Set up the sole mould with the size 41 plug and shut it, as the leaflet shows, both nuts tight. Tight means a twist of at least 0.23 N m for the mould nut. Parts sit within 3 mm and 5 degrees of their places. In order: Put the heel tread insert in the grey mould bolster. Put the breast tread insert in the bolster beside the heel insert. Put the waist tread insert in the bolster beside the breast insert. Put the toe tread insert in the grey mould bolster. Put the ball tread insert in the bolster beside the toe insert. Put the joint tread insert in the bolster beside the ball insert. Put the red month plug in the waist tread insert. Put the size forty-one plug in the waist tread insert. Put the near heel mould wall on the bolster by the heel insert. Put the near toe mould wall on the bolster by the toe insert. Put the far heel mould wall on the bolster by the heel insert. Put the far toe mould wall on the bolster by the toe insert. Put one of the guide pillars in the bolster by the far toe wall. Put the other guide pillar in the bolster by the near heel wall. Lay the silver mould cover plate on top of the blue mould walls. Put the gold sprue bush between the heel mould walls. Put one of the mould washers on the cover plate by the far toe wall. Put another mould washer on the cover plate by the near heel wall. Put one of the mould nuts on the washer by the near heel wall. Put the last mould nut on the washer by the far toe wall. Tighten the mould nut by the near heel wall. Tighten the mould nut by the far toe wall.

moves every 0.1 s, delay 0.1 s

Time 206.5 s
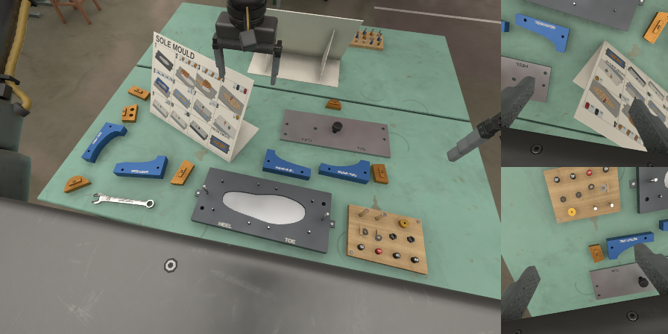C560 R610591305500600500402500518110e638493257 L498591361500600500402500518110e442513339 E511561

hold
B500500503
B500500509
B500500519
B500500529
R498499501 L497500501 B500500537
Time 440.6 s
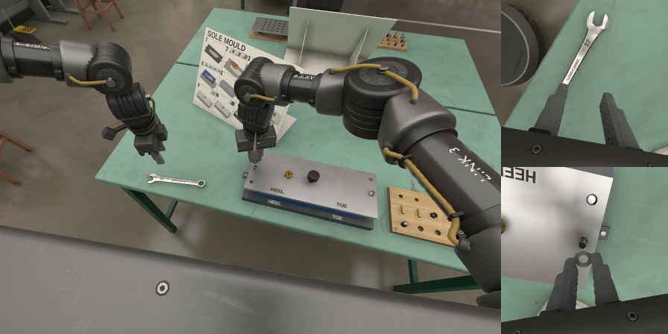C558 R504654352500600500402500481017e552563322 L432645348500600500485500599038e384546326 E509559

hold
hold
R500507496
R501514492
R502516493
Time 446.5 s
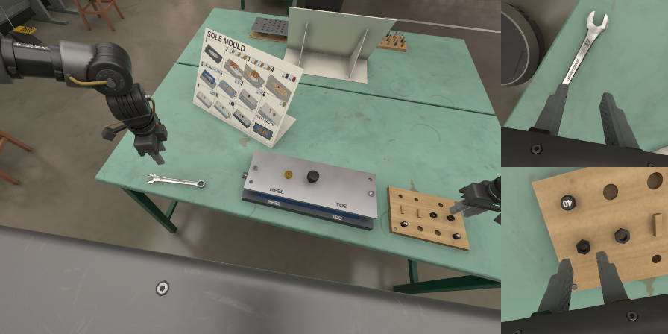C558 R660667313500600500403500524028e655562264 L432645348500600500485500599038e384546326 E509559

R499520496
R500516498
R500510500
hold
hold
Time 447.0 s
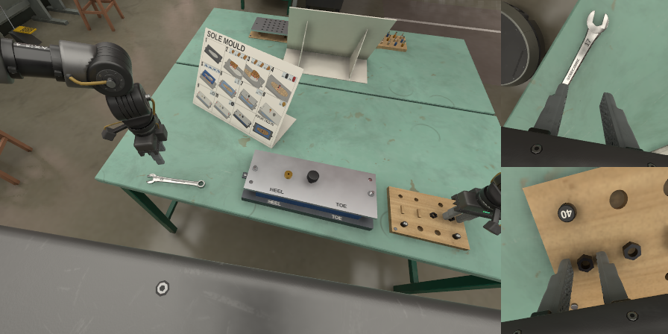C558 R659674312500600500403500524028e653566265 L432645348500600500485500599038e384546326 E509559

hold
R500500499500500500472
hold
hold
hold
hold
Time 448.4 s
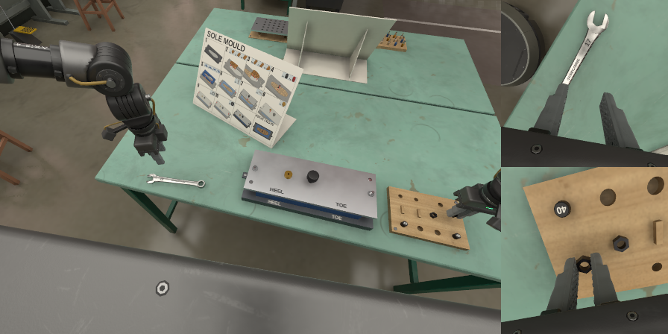C558 R655667315500600500403500523016e654562265 L432645348500600500485500599038e384546326 E509559

R457488531500496500500
R452491533500495500500
R450492533500495500500
R450492530500496500500
R449491528500496500500
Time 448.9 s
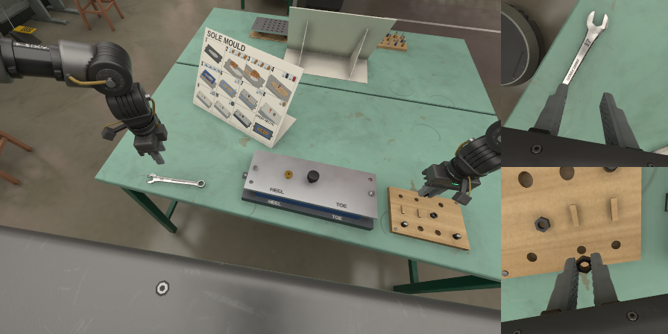C558 R632662330500600500401500516016e646561280 L432645348500600500485500599038e384546326 E509559

R448491527500495500500e477498533
R446491527500495500500e473497536
R445493525500495500500e471499535
R445494523500496500500e469501534
R445496520500496501500e468501532
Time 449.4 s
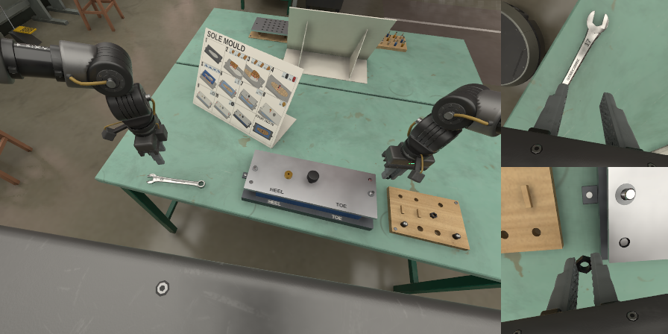C558 R605658342501600500400501508016e633561297 L432645348500600500485500599038e384546326 E509559

R444496519500495501500e466502530
R444497517500495500500e464503528
R442497516500495500500e460503529
R441497514500495500500
R441497512500495500500
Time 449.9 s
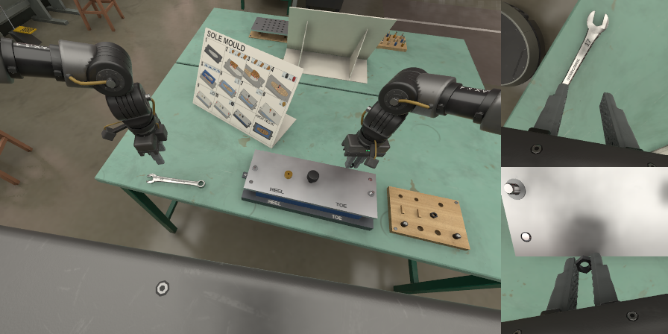C558 R579657350500600500400500500016e618561309 L432644348500600500485500599038e384546326 E509559

R441497510500496500500
R442497508500496500500
R441496506500495500500e452501518
R441497504501495500500e453498515
R440497502501495500500
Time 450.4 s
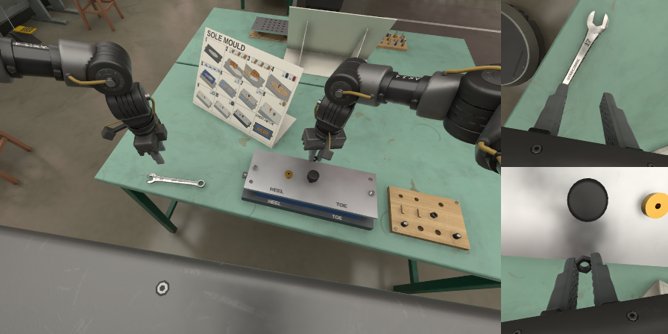C558 R547655354500600500400500491016e590563320 L432645348500600500485500599038e384546326 E509559

R440497501500496500500
R440496499500496500500
R441497497500495500500
R442497496501495500500
R446497495501496500500
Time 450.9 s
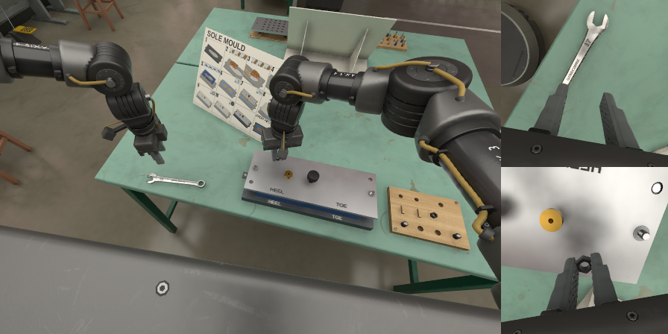C558 R517654353500600500401500483016e564564323 L432645348500600500485500599038e384546326 E509559

R457498495500497501500e461497498
R472498496500498501500
R487499498
hold
R500500500
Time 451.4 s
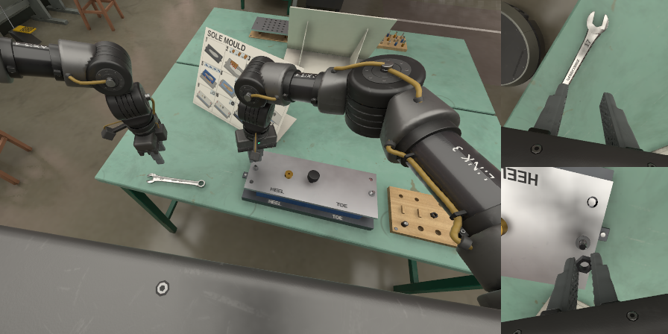C558 R504653351500600500402500480016e553563322 L432644348500600500485500599038e384546326 E509559

hold
hold
R501507494
R502513490
R502515491
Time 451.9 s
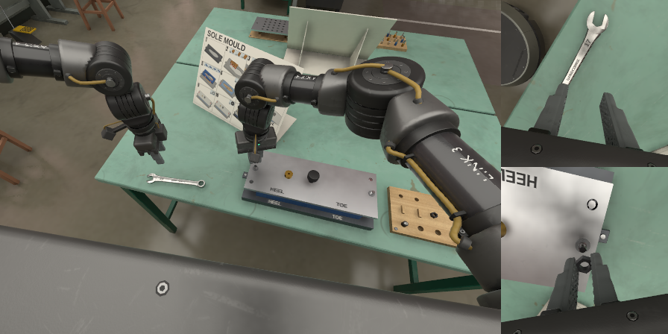C558 R504655349500600500402500480016e554565322 L432644348500600500485500599038e384546326 E509559

R502512496
R501507499
hold
hold
hold
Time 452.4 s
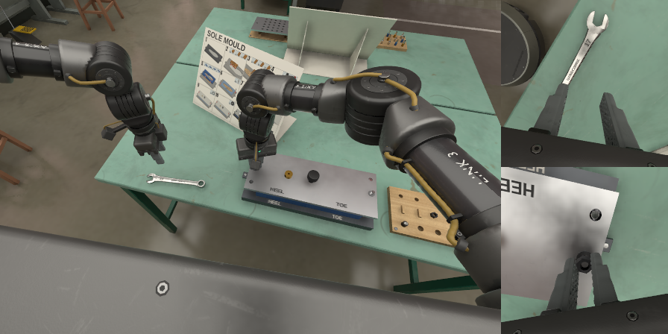C558 R504659349500600500402500480016e554567322 L432644348500600500485500599038e384546326 E509559

R500502500
R500504500
hold
R500501500500500499510
hold
R500501500500500500500
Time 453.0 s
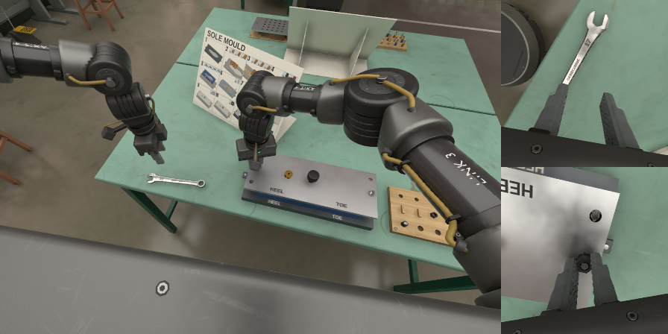C558 R504660349500600500402500480016e553567322 L432644348500600500485500599038e384546326 E509559

hold
R500500500
hold
hold
R500491500
R502484500500500500503
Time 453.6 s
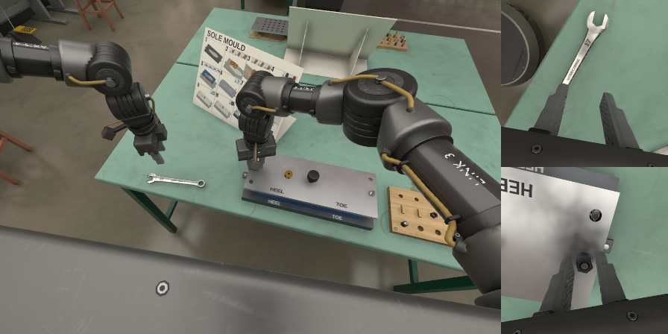C558 R504660349500600500402500480026e553567322 L432644348500600500485500599038e384546326 E509559

R511481502500499500500
R521484503500498500500
R537490506500496500500
R550496508500494500500
R558500508500493500500e550493500
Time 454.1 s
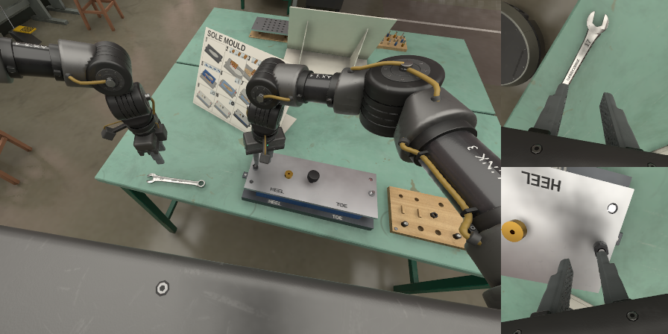C558 R515652351500600500403500476029e567562324 L432644348500600500485500599038e384546326 E509559

R559501505499493500500e549492497
R559501503499493500500
R559500501500494500500
R558500499500494500500
R559500497500493500500
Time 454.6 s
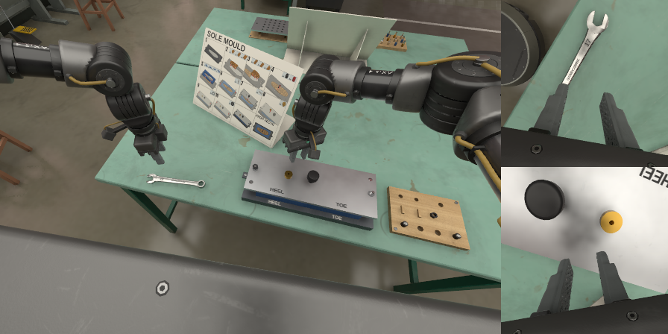C558 R544653353500600500406500465029e592560321 L432645348500600500485500599038e384546326 E509559

R559501495500493500500e544492486
R559501492500493500500
R558500490500493500500
R558500488500493500500
R556501486500493500500
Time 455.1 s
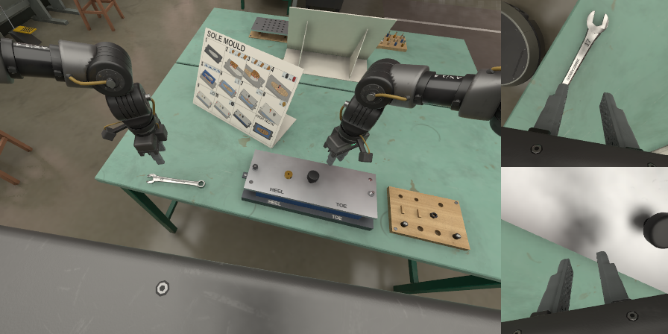C558 R571653351500600500411500455029e611557313 L432645348500600500485500599038e384546326 E509559

R556502484499493500500
R556503481499493500500e536494473
R555504479500493500500
R553505477500493499500
R553506476500493499500
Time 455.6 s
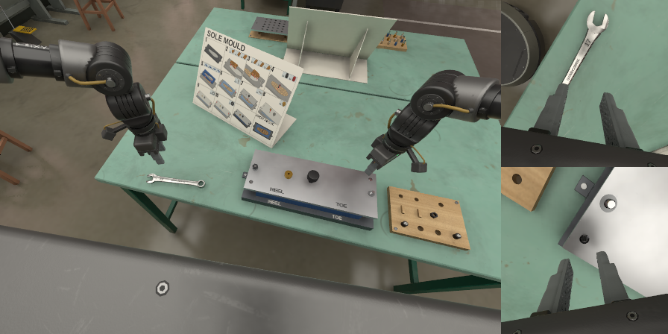C558 R599654343500600500417500444029e630555300 L432644348500600500485500599038e384546326 E509559

R552508473500493500500
R551510471500494500500e528499464
R550511469500494500500e525499465
R548511469500494500500e522500466
R546513467500494500500
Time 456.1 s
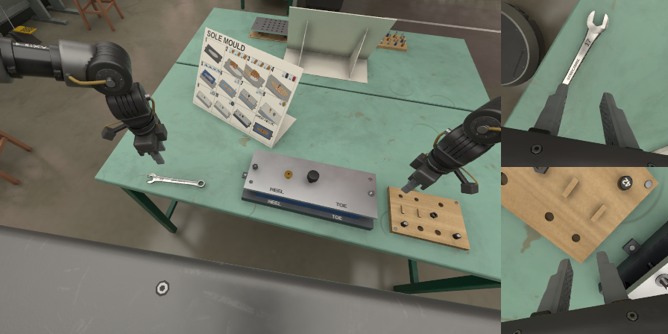C558 R625658330500600500424500435029e645555283 L432644348500600500485500599038e384546326 E509559

R542513469500494500500
R533510476500495500500
R522507483500497499500
R510503492
R503501497
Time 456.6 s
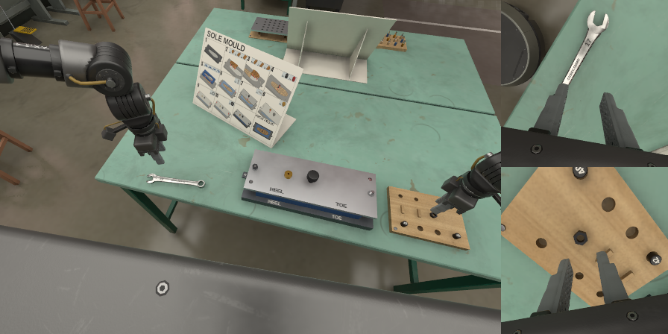C558 R644664316500600500431500428029e653556269 L432644348500600500485500599038e383546326 E509559

R500500500500500500500
R499500500
hold
R501502499
R503506498
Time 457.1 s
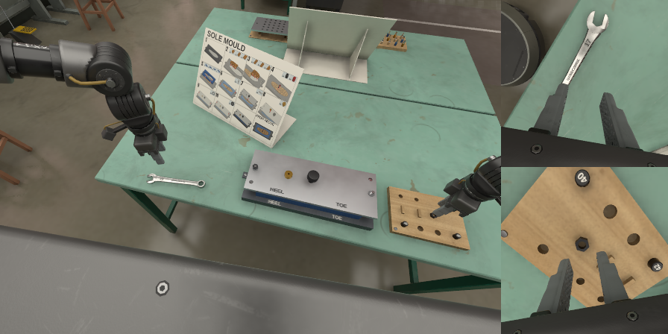C558 R645665316500600500431500428029e653557269 L432645348500600500485500599038e384546326 E509559

R504513496
R504519496500499500500
R503520497
R502516499
R501510499
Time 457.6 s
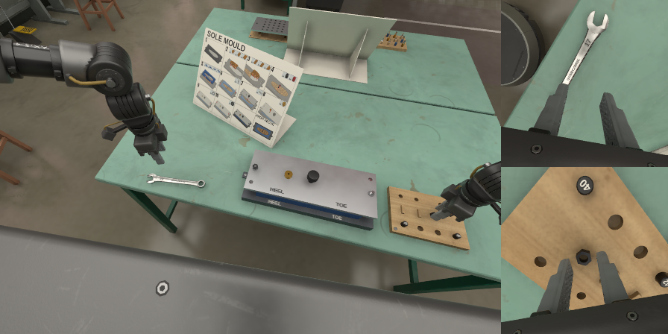C558 R646672314500600500431500427029e652561270 L432645348500600500485500599038e384546326 E509559

R500504500
hold
hold
R500499500500500500471
hold
hold
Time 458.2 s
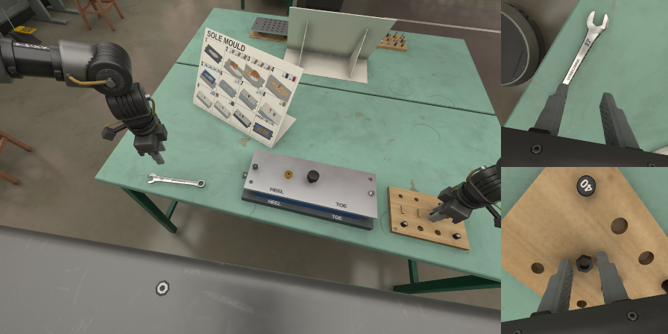C558 R646674314500600500431500427029e652562270 L432645348500600500485500599038e384546326 E509559

hold
hold
hold
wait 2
R500492500 L508500500500498500490
R499485500500499500500 L518499500500496500500
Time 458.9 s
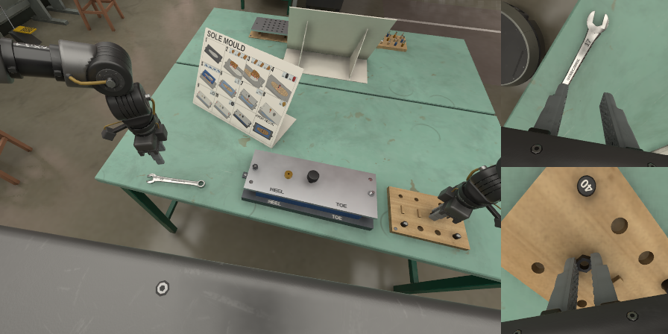C558 R646674314500600500431500427016e652561270 L432645348500600500485500599038e384546326 E509559

R497481501500492500500 L533499501500493500500
R494484501500484500500 L545498501500490500500e536498521
R490488503500474500500e501495499 L554498501500488500500
R487491504500466500500e499495504 L558498501500488500500
R486495504500462500500 L558499501500488500500
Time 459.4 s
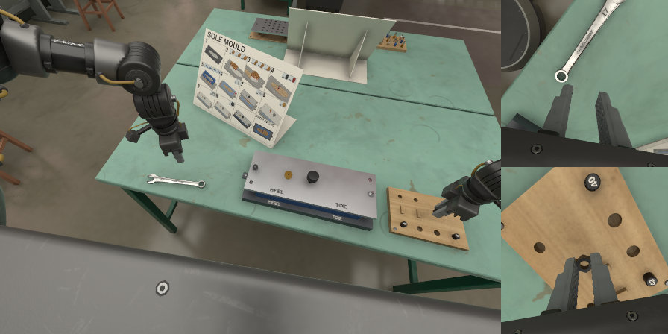C558 R644667315500600500447500415016e653558268 L449645349500600500472500596028e398547334 E509558

R486494505500462500500 L557498502501487499500
R485496504500462500500 L556501501500487499500
R485496504499462500500e498502504 L556504501500487500500e555506511
R485496504499462500500e497501505 L556508501500488500500e554508508
R486496504500462501500e497498508 L556511501501488500500e555511503
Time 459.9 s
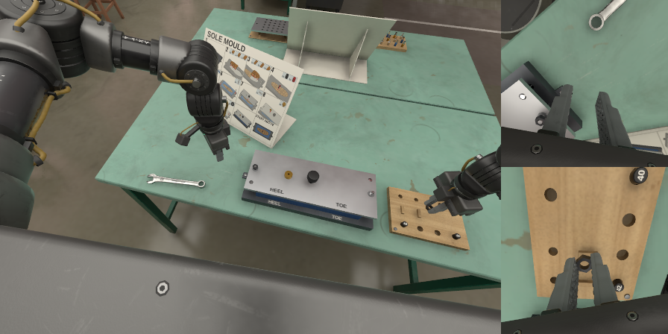C558 R636663317500600500518500402016e652556272 L481645350500600500450500586028e430550343 E509559

R486496505500461501500 L554514501500488500500
R485496504500462500500 L549516501500489500500
R484496504500462500500e496501508 L537514501501492499500
R485495504500462500500e497502506 L524510500501495499500
R485495504500462500500e496499507 L511505501
